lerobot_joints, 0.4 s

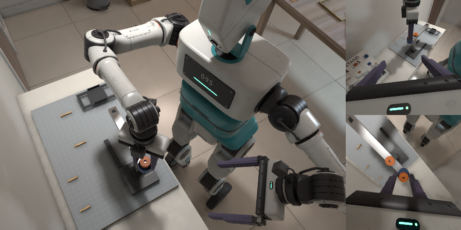R joints 106 7 -86 83 -75 97 -127, 430 28 292, 0 0 -100, -43 90 0, 45. L joints 17 73 25 127 -63 87 -10, 362 247 379, 37 -64 -67, -84 -54 5, 128. Torso joints 395. Base. Camera 642 301 1095, -41 -35 -84, -72 70 6
{"right_j1.pos": 106.1, "right_j2.pos": 6.8, "right_j3.pos": -86.1, "right_j4.pos": 83.1, "right_j5.pos": -75.0, "right_j6.pos": 97.5, "right_j7.pos": -127.4, "right_grip.pos": 35, "left_j1.pos": 16.8, "left_j2.pos": 72.5, "left_j3.pos": 24.8, "left_j4.pos": 127.2, "left_j5.pos": -63.2, "left_j6.pos": 87.3, "left_j7.pos": -9.6, "left_grip.pos": 100, "t1.pos": 394.7, "forward.pos": 0.0, "left.pos": 0.0, "turn_left.pos": 0.0}

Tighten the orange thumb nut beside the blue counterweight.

{"right_j1.pos": 106.0, "right_j2.pos": 6.8, "right_j3.pos": -85.9, "right_j4.pos": 83.0, "right_j5.pos": -74.9, "right_j6.pos": 97.6, "right_j7.pos": -128.5, "right_grip.pos": 16, "left_j1.pos": 16.8, "left_j2.pos": 72.5, "left_j3.pos": 24.9, "left_j4.pos": 127.2, "left_j5.pos": -63.2, "left_j6.pos": 87.3, "left_j7.pos": -9.6, "left_grip.pos": 100, "t1.pos": 394.7, "forward.pos": 0.0, "left.pos": 0.0, "turn_left.pos": 0.0}
